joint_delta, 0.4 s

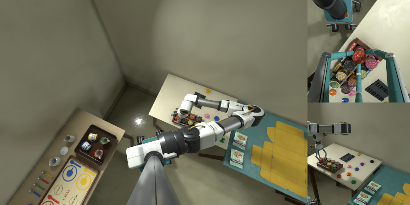R joints 47 89 -77 138 -115 71 -98, 224 -306 85, 0 0 -100, 87 -49 0, 39, tips 0 -24 199, 24 14 199, -22 13 199. Torso joints 442. Base. Camera 32 -25 1141, 35 -9 -93, -25 -97 -1

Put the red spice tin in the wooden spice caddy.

R483485488483473483507486t500513497i482489495m516490495 B500500500
